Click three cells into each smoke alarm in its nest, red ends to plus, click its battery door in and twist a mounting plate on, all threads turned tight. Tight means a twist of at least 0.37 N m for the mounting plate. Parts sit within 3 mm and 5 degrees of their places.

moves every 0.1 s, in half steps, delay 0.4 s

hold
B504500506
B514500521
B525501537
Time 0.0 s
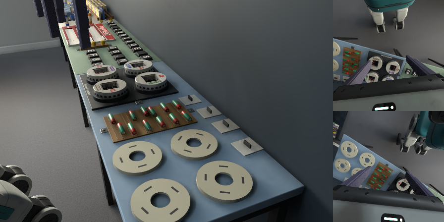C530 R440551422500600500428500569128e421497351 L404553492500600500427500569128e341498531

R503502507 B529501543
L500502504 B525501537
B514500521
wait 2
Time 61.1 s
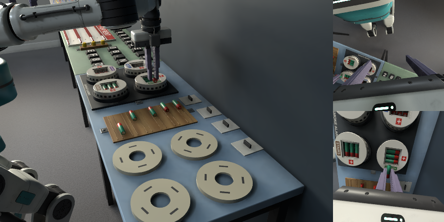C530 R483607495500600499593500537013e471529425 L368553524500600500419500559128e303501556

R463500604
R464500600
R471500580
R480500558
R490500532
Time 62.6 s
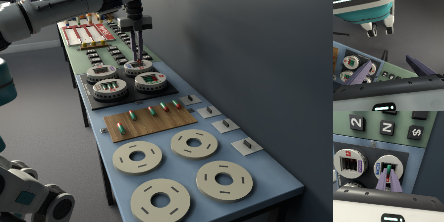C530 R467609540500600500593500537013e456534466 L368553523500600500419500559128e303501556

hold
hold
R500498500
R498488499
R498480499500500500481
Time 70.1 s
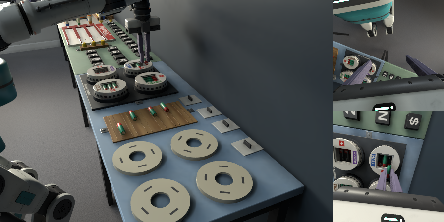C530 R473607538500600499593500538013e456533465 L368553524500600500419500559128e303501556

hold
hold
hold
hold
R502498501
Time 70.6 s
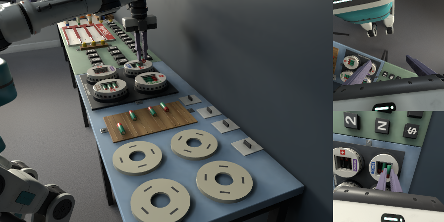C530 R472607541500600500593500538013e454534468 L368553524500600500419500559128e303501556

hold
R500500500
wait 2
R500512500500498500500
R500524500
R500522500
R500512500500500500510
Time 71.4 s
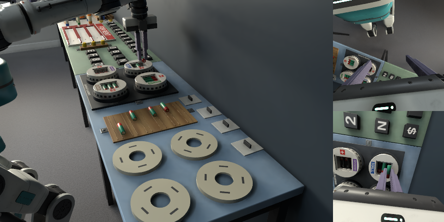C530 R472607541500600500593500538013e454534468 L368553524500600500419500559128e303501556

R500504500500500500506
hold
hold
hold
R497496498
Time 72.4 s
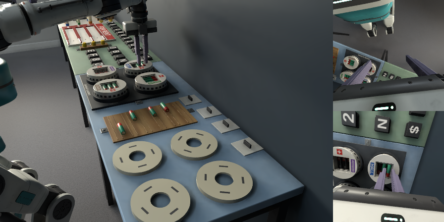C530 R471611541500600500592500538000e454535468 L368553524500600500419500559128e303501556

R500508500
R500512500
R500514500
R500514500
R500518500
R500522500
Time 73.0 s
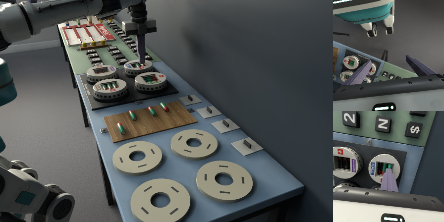C530 R471612541500600500592500538000e454536468 L368553524500600500419500559128e303501556

hold
hold
hold
R500494500
R502474492
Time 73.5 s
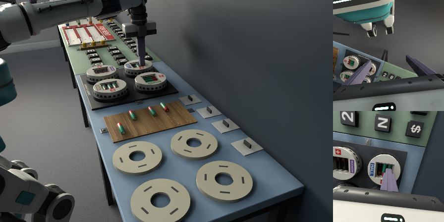C530 R471613541500600500592499538000e454537468 L368552523500600500419500559128e303501556

R511466462
R520474428502500501526e550468425
R529488408
R531496402
R529500401
R529500401
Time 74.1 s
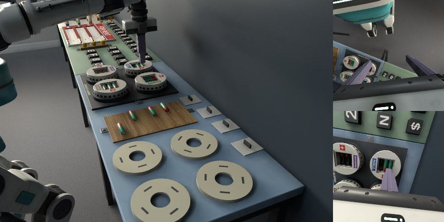C530 R473608533500600500592499539000e460532459 L368553524500600500419500559128e302501556

R529500401497500501500
R529500401
R529500401
R532502400
R529506401
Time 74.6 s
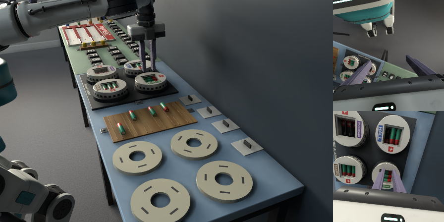C530 R482607505500600501592499539026e470530431 L368553524500600500419500559128e302501556

R529512401
R530520404
R528528410
R523526427
R516520446
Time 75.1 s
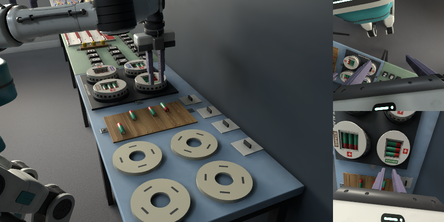C530 R490608478500600501592500539026e471533405 L368553524500600500419500559128e302501556

R508510472
R502504492
hold
hold
R501520498
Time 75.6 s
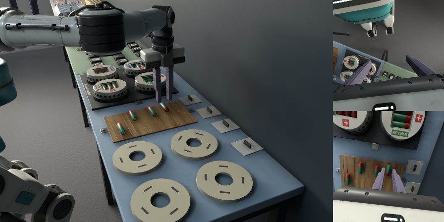C530 R495614460500600500592500539026e467538391 L368553523500600500419500559128e302501556

R501538498500502500500e501500505
R500530500e501496503
R501512503
hold
hold
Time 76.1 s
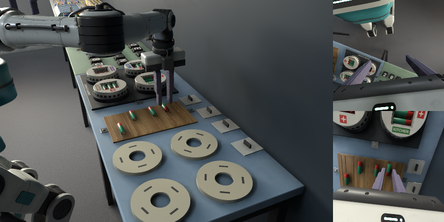C530 R496619460500600500593500538026e467538392 L368552524500600500419500559128e303501556

R500500500500500500474
hold
hold
hold
hold
hold
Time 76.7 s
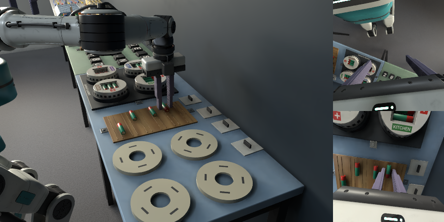C530 R496620460500600500593500538025e467538392 L368553524500600500419500559128e303500556

R500496500
R498478503
R495460513
R483456541
R471462571
R465468586
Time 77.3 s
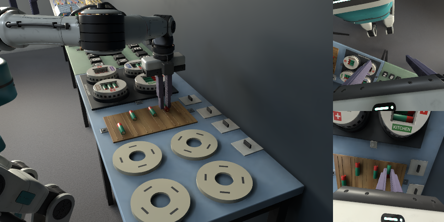C530 R496618461500600500593500538013e467537392 L369553524500600500419500559128e303500556

R463474590
R462482591e509478578
R461490593e505478582
R461496593
R461500593
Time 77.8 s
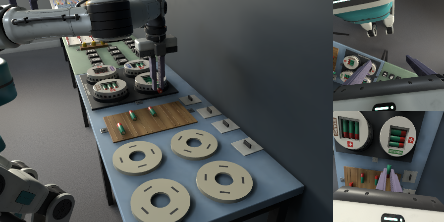C530 R488608479500600499593500538013e471533407 L368553524500600500419500559128e303500556

R461500593
R462500594503498499500
R462502594
R461500593
R461500593
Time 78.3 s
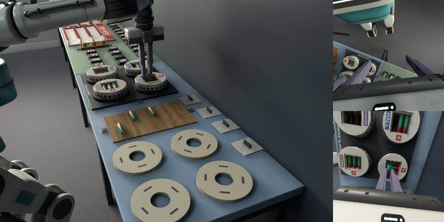C530 R477607505500600499593500538013e470529431 L368553524500600500419500559128e303501556

R463500590
R470500573
R478500552
R489500526
hold
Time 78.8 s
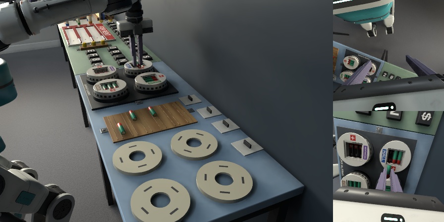C530 R466607530500600500592500538013e462531456 L368553524500600500419500559128e303501556

hold
hold
R503512499
R503524499e499504506
R502522501
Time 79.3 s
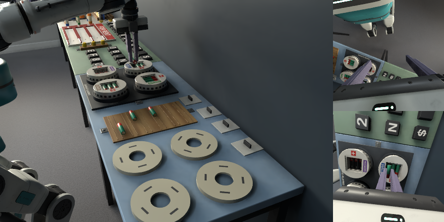C530 R463607537500600500592500538013e458532463 L368553523500600500419500559128e303501556

R500510500500500500510
R498504499500500500506
hold
hold
hold
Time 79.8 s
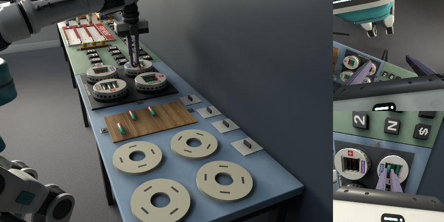C530 R463611537500600500592500538013e458532463 L368553524500600500419500559128e303501556

R504498500
R506496501500500500481
R503496502
hold
hold
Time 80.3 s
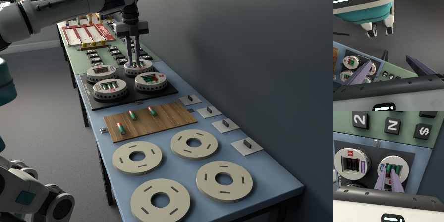C530 R464611537500600500592500538019e458533463 L368553524500600500419500559128e303501556

R500502500
R500508500
R500512500
R500514500
R500514500
R500518500
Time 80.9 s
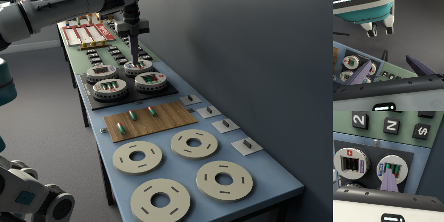C530 R464611538500600500592500538000e458533463 L368553524500600500419500559128e303501556

R500520500
R500516500
hold
hold
R500492500
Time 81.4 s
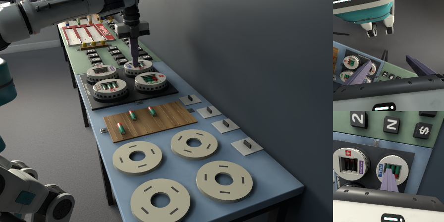C530 R464613538500600500592500538000e458534464 L368553523500600500419500559128e303501556

R502472492
R512466461
R519476425500500500526
R524488405
R526496399
R525500396
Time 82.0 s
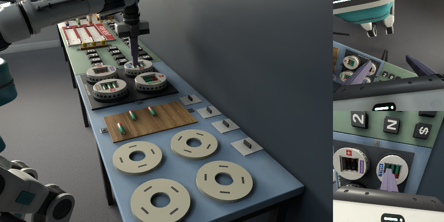C530 R464609536500600500592500539000e460531459 L368553524500600500419500559128e303501556

R527500397
R527502397
R527500397
R525502396e502506403
R526502399e495508404
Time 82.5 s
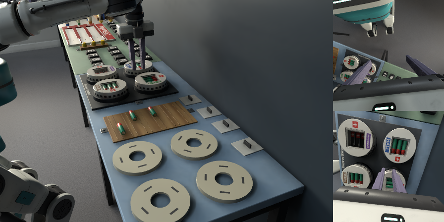C530 R471607509500600501592499538026e470529432 L368553524500600500419500559128e302501556

R526508399e489516405
R526516399
R525522400
R524526405
R521524422
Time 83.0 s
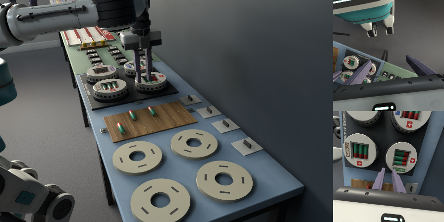C530 R479607481500600501592499538026e470532403 L368553524500600500419500559128e302501556

R513518443
R507510469
hold
hold
hold
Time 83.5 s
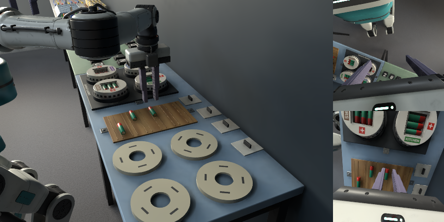C530 R485613456500600501592500539026e463539383 L368553523500600500419500559128e302500556

R501520498
R502538497500502500500
R501530498
R500514500
hold
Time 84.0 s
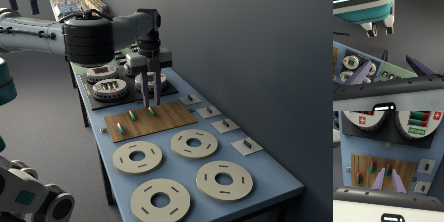C530 R486615454500600500592500539026e463539383 L368553524500600500419500559128e303500556

hold
R500500500500500500474
hold
hold
hold
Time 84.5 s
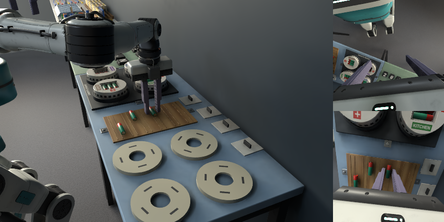C530 R486620454500600500593500538026e463540383 L368553524500600500419500559128e303500556

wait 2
R499496502
R496476507
R488458516
R467458543
R447468569
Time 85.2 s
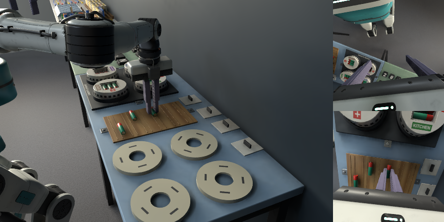C530 R486620454500600500593500538013e463540383 L368553524500600500419500559128e303500556

R439474582e526470569
R436476583e523466574
R436478583
R436484583
R435492585
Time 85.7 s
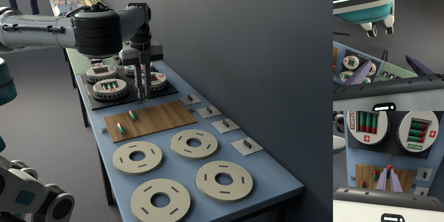C530 R475610467500600500593500538013e468535393 L368553524500600500419500559128e303500556

R435498585
R437500586e498480592
R435500585e490480599
R435500585
R435500585
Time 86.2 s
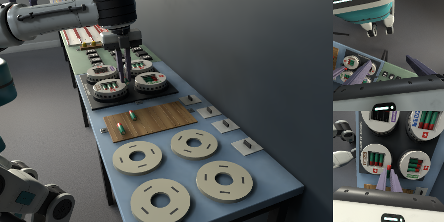C530 R457607491500600499593500538013e471529418 L368553524500600500419500559128e303501556

R438500584
R439500582
R448502567
R462500547
R480498525
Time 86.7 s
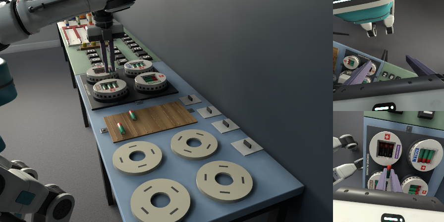C530 R438607516500600499593500538013e466526445 L368553524500600500419500559128e303500556

hold
hold
hold
R502522497e502502497
R504540493
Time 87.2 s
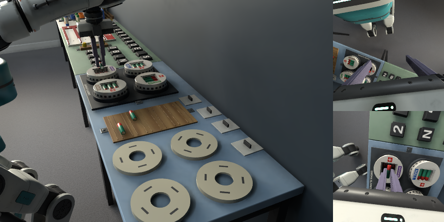C530 R431607525500600500593500538013e460526457 L368553524500600500419500559128e303501556

R503532495
R501514498500500500510
R500504500500500500506
hold
hold
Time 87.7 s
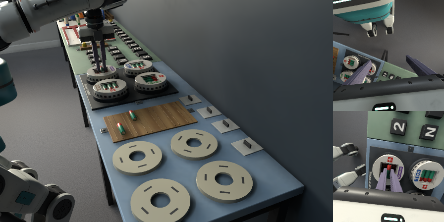C530 R431613524500600500593500538013e461528457 L368553524500600500419500559128e303501556

hold
hold
R499498502
R499488502
R500480500
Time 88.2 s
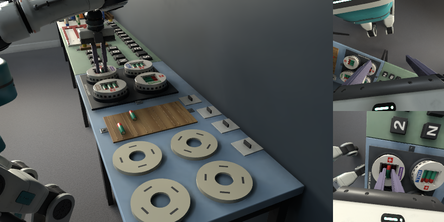C530 R431613524500600500593500538019e461529457 L368553524500600500419500559128e303501556

R500486500
R498496499
hold
R500500500500500500481
hold
hold
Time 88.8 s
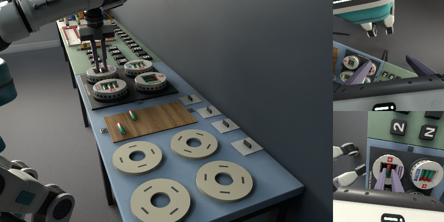C530 R431611524500600500593500538019e461527457 L368553524500600500419500559128e303501556

hold
hold
R500508500
R500514500
R500514500
R500514500
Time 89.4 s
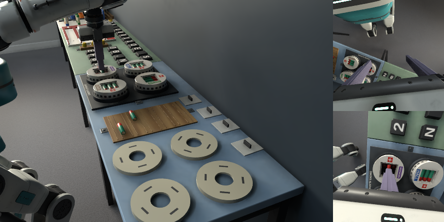C530 R431610524500600500593500538000e461527457 L368553524500600500419500559128e303501556

R500518500
R500520500
hold
hold
hold
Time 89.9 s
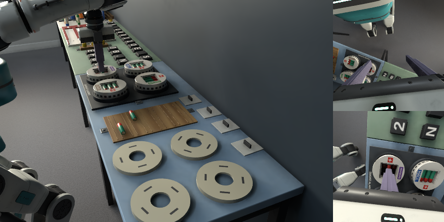C530 R431613524500600500593500538000e461529457 L368553523500600500419500559128e303501556

R501492498
R504472493
R519466465
R534476432500500500526
R544490415
R547498409e532494400
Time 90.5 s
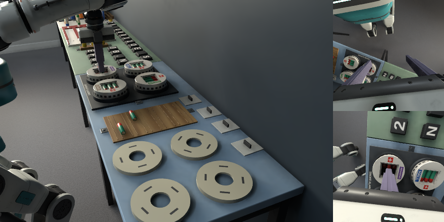C530 R431610524500600500593500538000e461527456 L369553524500600500419500559128e303501556

R548500405
R547500407
R547500407
R548500405
R547500407
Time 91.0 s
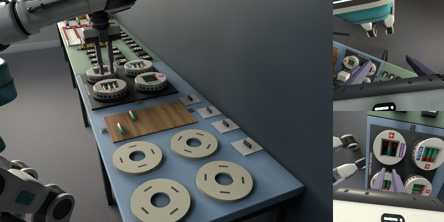C530 R443607501500600501593500538026e470526432 L368553524500600500419500559128e302501556

R548502408
R548508408
R547514407
R545522408
R545528413
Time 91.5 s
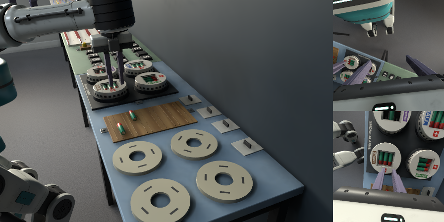C530 R456607475500600501593500538026e470532401 L368553524500600500419500559128e302501556

R536526428
R525518450
R514508473
hold
hold
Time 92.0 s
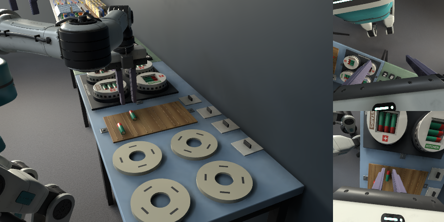C530 R468613451500600501593500538026e460542377 L368553523500600500419500559128e302501556

hold
hold
R501522498500502500500
R502538497
R501530498
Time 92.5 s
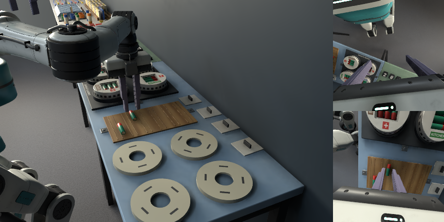C530 R470614448500600500593500538026e458543374 L368553524500600500419500559128e303501556

R500514500
hold
hold
R500500500500500500474
hold
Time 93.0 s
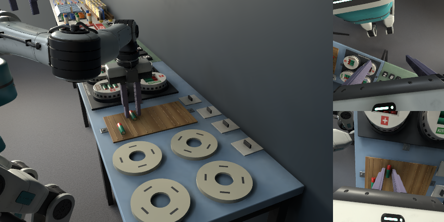C530 R470620448500600500593500537026e458543374 L368553524500600500419500559128e303501556

hold
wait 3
R499496502
R497478505
R492460516
R482458545
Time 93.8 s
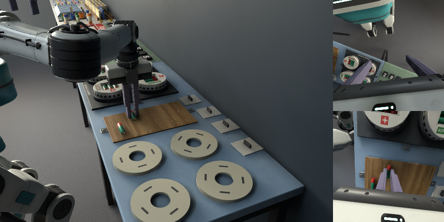C530 R470620448500600500593500537013e458543374 L368553524500600500419500559128e303501556

R469464575
R461470589e542458586
R460474590e537454594
R462478591e529456596
R458488594
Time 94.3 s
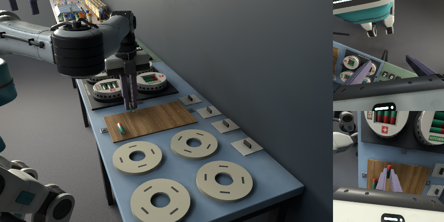C530 R467612455500600500593500537013e463540383 L368552523500600500419500559128e303501556

R458494594
R458498594
R461500593
R460502595
R460502595
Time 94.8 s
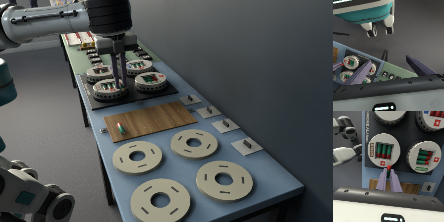C530 R456607480500600499593500537013e471529411 L368553524500600500419500559128e303501556

R458500594503498499500e478488596
R459500592
R463500590
R468500574
R477500554
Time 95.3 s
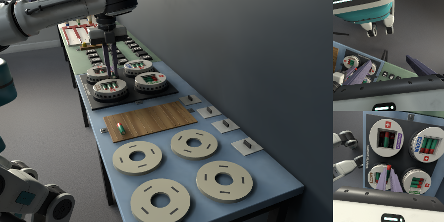C530 R444607506500600499593500537013e468525440 L368553524500600500419500559128e303501556

R489500526
hold
hold
R500500500
hold
